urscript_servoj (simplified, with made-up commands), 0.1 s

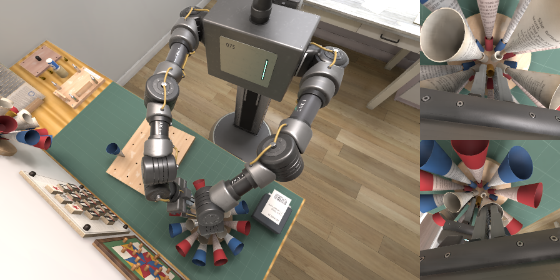R joints 98 -12 -112 31 -67 42 18, 658 44 165, -4 38 -92, -83 -53 -18, 5. L joints 96 1 -126 46 -62 33 53, 676 126 82, 0 -11 -99, -100 -3 0, 14. Torso joints 713. Base. Camera 665 190 925, -32 -25 -91, -49 87 -7
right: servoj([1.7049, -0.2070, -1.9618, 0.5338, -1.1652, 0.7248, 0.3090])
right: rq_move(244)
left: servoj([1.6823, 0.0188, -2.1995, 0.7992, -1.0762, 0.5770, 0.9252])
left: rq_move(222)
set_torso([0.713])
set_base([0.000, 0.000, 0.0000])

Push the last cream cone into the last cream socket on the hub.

right: servoj([1.6980, -0.1912, -1.9228, 0.5604, -1.1712, 0.6766, 0.3112])
right: rq_move(236)
left: servoj([1.6803, 0.0151, -2.2047, 0.7933, -1.0745, 0.5817, 0.9197])
left: rq_move(233)
set_base([0.000, 0.000, -0.0005])
